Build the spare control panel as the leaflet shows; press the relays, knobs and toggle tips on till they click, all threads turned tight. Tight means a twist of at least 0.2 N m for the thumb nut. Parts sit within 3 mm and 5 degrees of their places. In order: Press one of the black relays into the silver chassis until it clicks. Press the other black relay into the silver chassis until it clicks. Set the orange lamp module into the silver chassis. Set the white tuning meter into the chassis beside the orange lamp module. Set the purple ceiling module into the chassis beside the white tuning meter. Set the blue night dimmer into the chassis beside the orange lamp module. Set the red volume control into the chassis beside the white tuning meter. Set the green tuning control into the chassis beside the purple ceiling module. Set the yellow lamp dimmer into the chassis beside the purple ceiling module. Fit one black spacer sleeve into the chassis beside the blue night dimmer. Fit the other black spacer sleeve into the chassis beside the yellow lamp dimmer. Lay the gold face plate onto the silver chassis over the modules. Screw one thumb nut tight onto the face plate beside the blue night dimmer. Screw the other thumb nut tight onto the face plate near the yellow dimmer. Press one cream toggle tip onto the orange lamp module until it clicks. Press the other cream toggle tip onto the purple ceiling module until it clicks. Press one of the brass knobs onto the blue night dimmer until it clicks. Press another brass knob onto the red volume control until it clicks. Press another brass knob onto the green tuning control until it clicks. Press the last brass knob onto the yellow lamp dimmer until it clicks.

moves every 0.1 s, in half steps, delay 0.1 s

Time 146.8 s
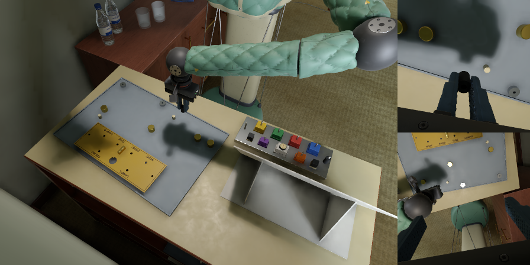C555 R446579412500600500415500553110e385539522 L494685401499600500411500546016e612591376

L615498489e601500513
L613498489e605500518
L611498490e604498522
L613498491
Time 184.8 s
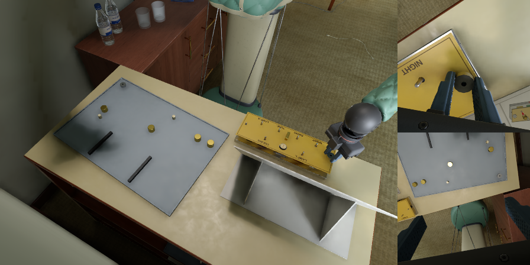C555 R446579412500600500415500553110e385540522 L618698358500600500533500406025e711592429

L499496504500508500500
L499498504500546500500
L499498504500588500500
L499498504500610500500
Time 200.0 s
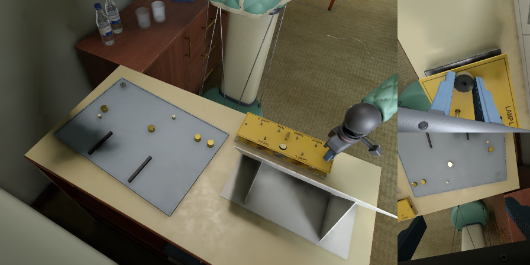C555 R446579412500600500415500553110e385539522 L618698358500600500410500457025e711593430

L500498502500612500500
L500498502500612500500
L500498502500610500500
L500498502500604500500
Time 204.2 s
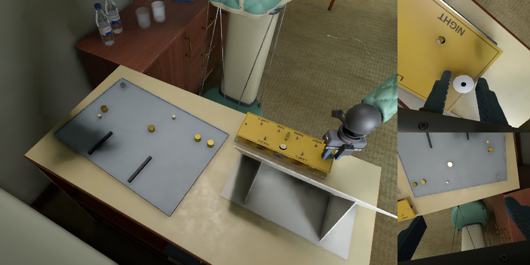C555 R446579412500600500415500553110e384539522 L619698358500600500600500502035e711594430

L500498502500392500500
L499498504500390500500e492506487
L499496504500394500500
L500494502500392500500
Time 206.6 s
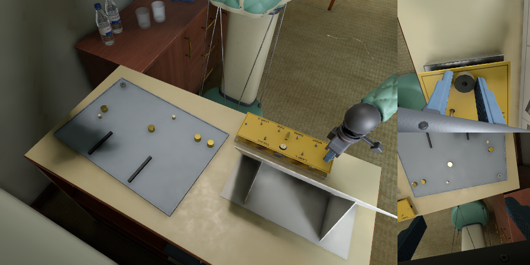C555 R446579412500600500415500553110e384539522 L618698358500600500424500435026e711593430

L502496502500508500500
L502496502500544500500
L502498502500584498500
L502498502500604498500
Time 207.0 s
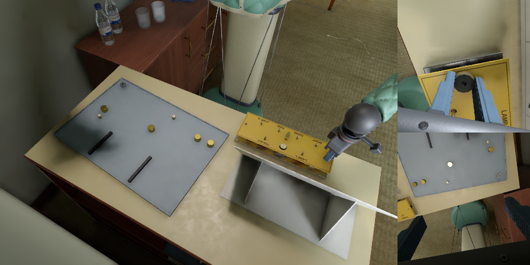C555 R446579412500600500415500553110e384538522 L618698358499600500412500452025e711593430

L502498502500612500500
L502498502500610500500
L500498502500610500500
L500498502498610500500
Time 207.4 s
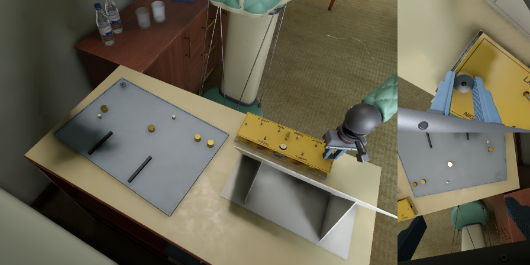C555 R446579412500600500415500553110e384538522 L619698358500600500402500519025e711594430

L500498502498608500500
L500498502500612500500
L500498502500610498500
L500498502500608500500
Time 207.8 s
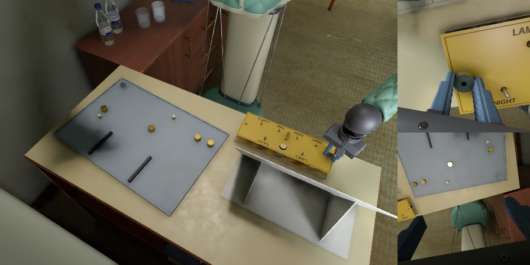C555 R446579412500600500415500553110e384539522 L619699358500600500446500584025e711594430

L500498502500610500500e494508489
L500498502500608500500
L499498504500608500500
L499498504500608500500
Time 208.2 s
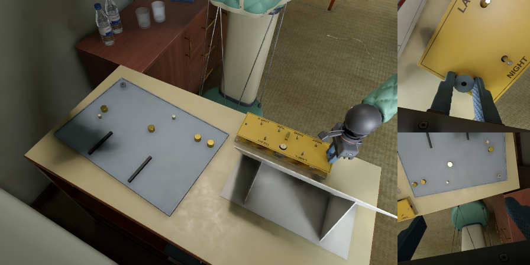C555 R446579412500600500415500553110e384538522 L619699358500600500531500595025e711593430

L499498504500610500500
L499498504500610500500
L499498504500604500500
L499496504500566500500
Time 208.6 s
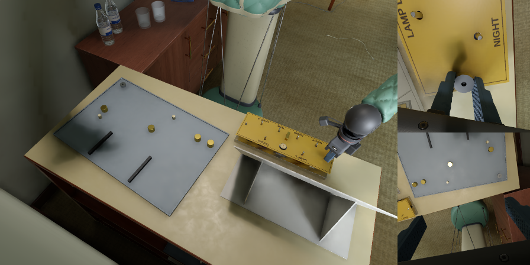C555 R446579412500600500415500553110e384538522 L619699358500600500590500544024e711594430

hold
hold
hold
L499496504500502500511
hold
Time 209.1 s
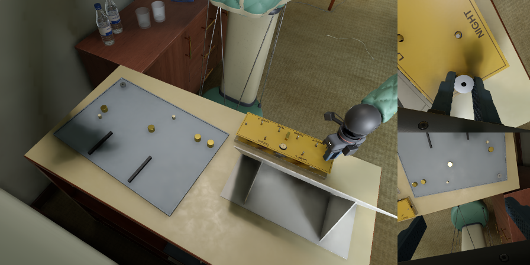C555 R446579412500600500415500553110e384538522 L619699358500600500596500527024e711594430

hold
hold
hold
L500498502
L500492502
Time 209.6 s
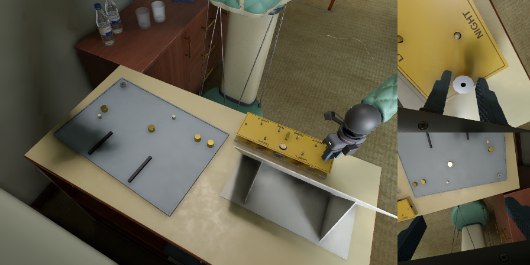C555 R446579412500600500415500553110e384538522 L619699358500600500596500526035e711593430

L500482502
L497470504
L493460507
L480458511498500500503
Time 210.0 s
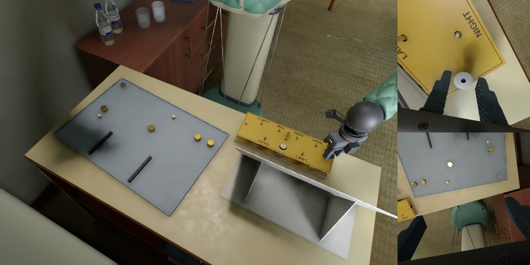C555 R446579412500600500415500553110e384538522 L618694358500600500597500526035e712592431

L465464517
L447474528500498500500
L432482536500494500500
L417488542500490500500
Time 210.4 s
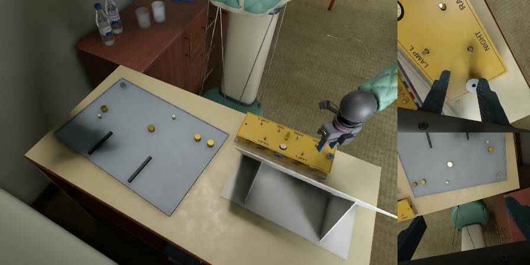C555 R446579412500600500415500553110e384538522 L608688363500600500596500528038e710594428

L406492544500486500500
L397496551500482500500
L397498553500478500500
L397496553500474500500
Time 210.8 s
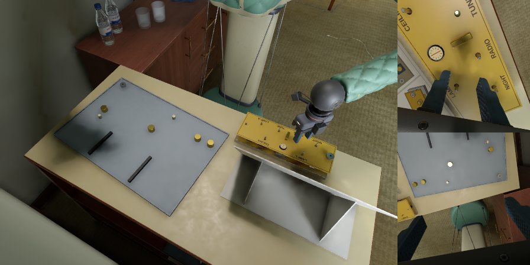C555 R446579412500600500415500553110e384538522 L590688372500600500592500538038e704601422

L399496551500472500500e435560448
L397496551500470500500
L397496551500468502500
L397498551500466502500
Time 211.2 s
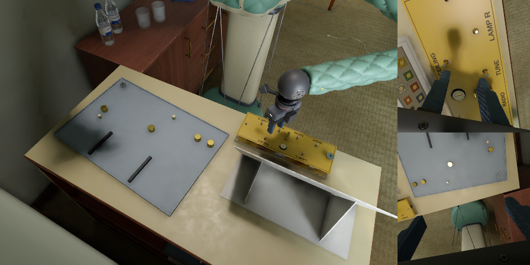C555 R446579412500600500415500553110e384538522 L566688383500600500581500559038e689616410

L397498553500466500500
L397498553500468500500
L397496553500468500500e399562456
L399496551500468500500
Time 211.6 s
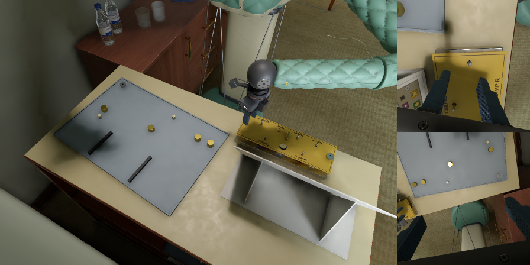C555 R446579412500600500415500553110e385538522 L545688394500600500564500577038e670630402

L397496551500468500500
L397498551500468500500
L397498553500468500500
L397498553500468500500
